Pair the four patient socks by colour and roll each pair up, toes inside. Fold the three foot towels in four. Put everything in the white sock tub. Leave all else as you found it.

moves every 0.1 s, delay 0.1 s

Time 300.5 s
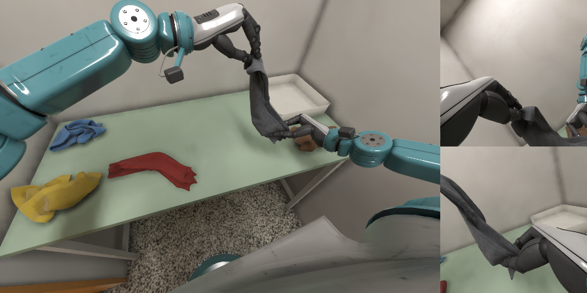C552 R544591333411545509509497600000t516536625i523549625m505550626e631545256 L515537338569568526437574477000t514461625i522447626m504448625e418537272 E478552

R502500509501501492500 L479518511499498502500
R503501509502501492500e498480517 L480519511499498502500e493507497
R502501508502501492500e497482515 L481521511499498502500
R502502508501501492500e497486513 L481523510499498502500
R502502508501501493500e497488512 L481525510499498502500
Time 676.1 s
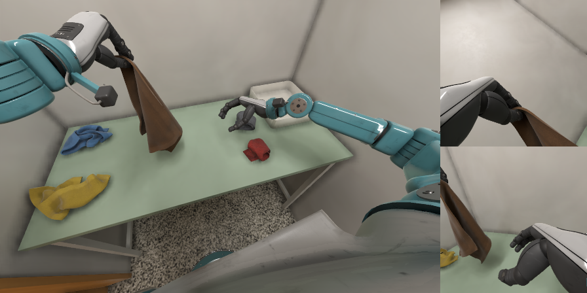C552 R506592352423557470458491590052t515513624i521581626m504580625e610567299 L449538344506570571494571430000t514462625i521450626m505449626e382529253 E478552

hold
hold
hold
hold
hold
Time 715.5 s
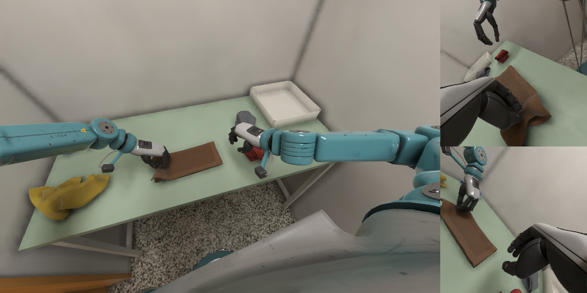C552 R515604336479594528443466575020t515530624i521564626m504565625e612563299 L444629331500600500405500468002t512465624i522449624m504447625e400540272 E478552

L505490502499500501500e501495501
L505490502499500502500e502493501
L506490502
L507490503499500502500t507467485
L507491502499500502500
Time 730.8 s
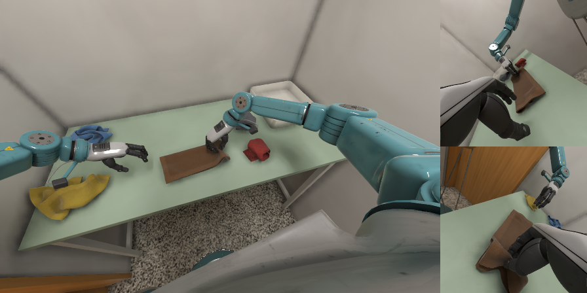C552 R498629350500600500405500468004t515534624i521552625m506554626e577567321 L426617325522597512414525456058t515490625i521416626m504417625e380544250 E478552

R509491503
R507490502
R506490502
R505490502499500499500
R505490502
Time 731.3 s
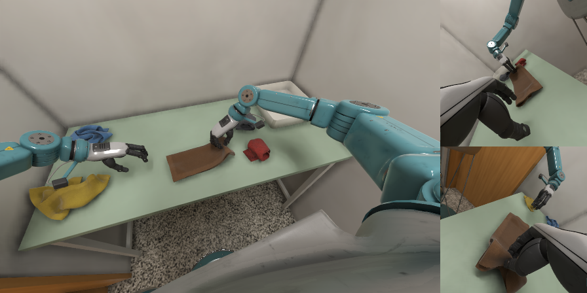C552 R502624351500600500405500468004t515534624i521552625m506554626e580565321 L426617325522597512414525456058t515490625i521416626m504417625e380544250 E478552

R505489502501500498500
R504488501501500497500
R502488500501500497500
R501489500501500497500
R501492501501500497500
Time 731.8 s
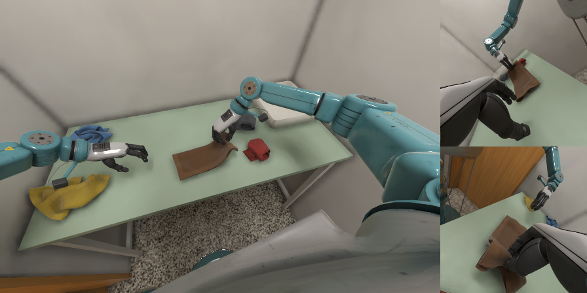C552 R504618352504600501405504468004t515534624i521552625m506554626e582562322 L426617325522597512414525456058t515490625i521416626m504417625e380544250 E478552

R501495500
R500497500
hold
hold
hold
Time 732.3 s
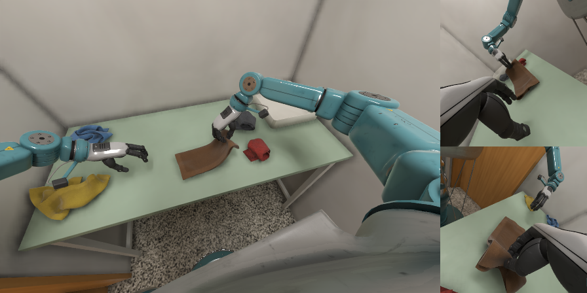C552 R505615352507600502406507468004t515534624i521552625m506554626e582560322 L426617325522597512414525456058t515490625i521416626m504417625e380544250 E478552

R499497499
R497493499
R495487499500501500500e499492503
R494484498500502501500e501491503
R494481497500502501500
R495479497499503502500
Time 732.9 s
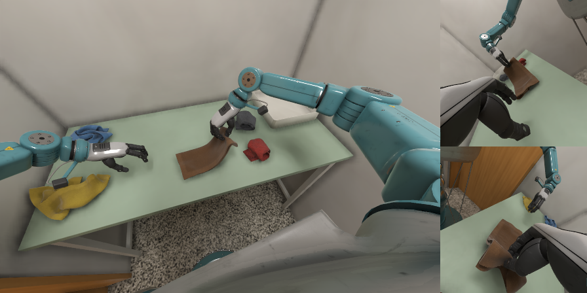C552 R503611352506600502405506469004t515534624i521552625m506554626e582558323 L426617325522597512414525456058t515490625i521416626m504417625e380544250 E478552

R495477498499504502500
R496478498499504502500
R496478499500504502500
R497477500500504502500
R499477499499504503500
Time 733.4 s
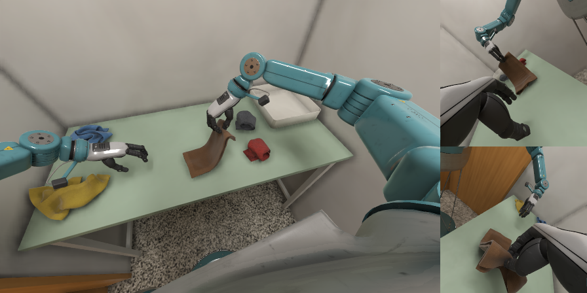C552 R500599350503600501403503475003t515534624i521552625m506554626e583554324 L426617325522597512414525456058t515490625i521416626m504417625e380544250 E478552

R500478500499505503500
R501478501500506503500
R501478501500506503500
R502478501499506503500
R503478502499507504500e509490497
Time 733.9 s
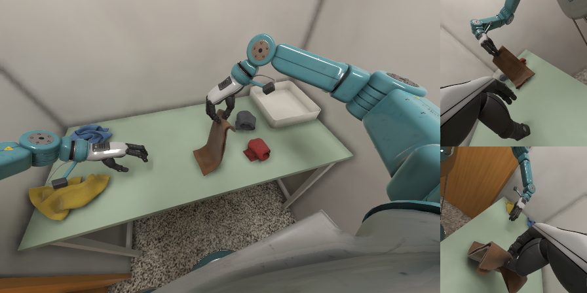C552 R500587350498600500401498484004t514534624i521552625m506554626e586550323 L426617325522597512414525456058t515490625i521416626m504417625e380544250 E478552

R503478502500507504500
R504478502500508504500
R504478503500508505500
R506478503500509505500
R507478503500509505500
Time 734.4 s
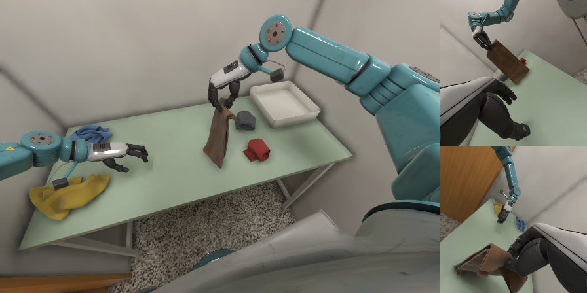C552 R502576352490600501401490498003t513535624i521552625m506554626e591546321 L426617325522597512414525456058t515490625i521416626m504417625e380544250 E478552

R507478503500510505500
R507479504500509505500
R507482504500508504500
R506486504500507503500
R504490502500505503500
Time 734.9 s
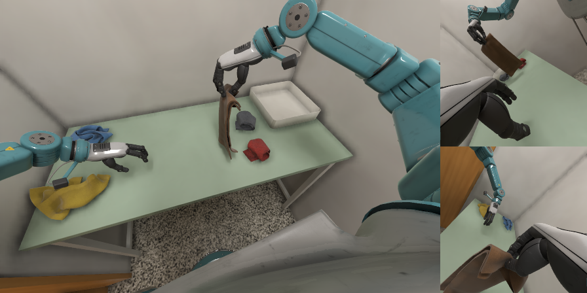C552 R505565354482598503403482514003t513535624i521552625m506555626e597543318 L426617325522597512414525456058t515490625i521416626m504417625e380544250 E478552

R502495501
Rm498486493
hold
Ri499480490m500486493
Rt507532486i499479490
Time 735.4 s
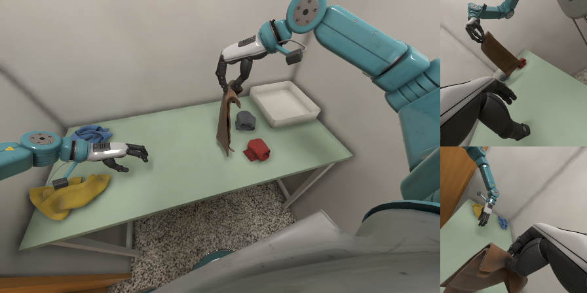C552 R506562354480598504404479518003t512535624i520552625m502553626e599543317 L426617325522597512414525456058t515490625i521416626m504417625e380544250 E478552

hold
hold
hold
Rt506533485m502487493
hold
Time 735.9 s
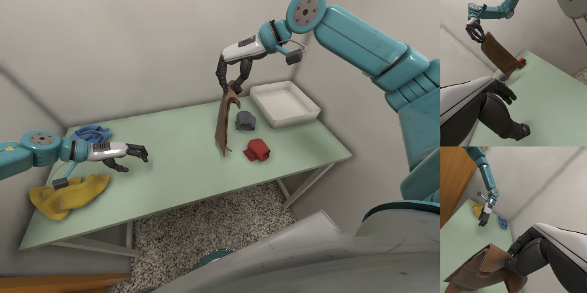C552 R506562354480598504404479518003t512535624i520552625m503553626e599543317 L426617325522597512414525456058t515490625i521416626m504417625e380544250 E478552

hold
Rt506533485
Rm499486493
hold
hold
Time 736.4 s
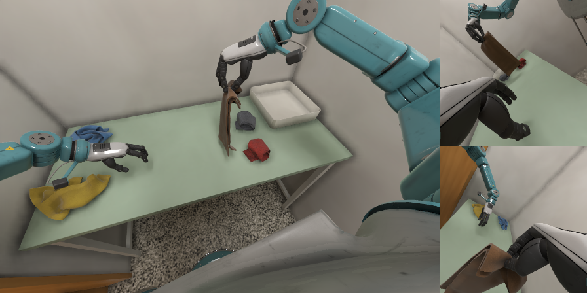C552 R506562354480598504404479518003t513535624i521551625m506554626e599543317 L426617325522597512414525456058t515490625i521416626m504417625e380544250 E478552

hold
hold
hold
hold
hold
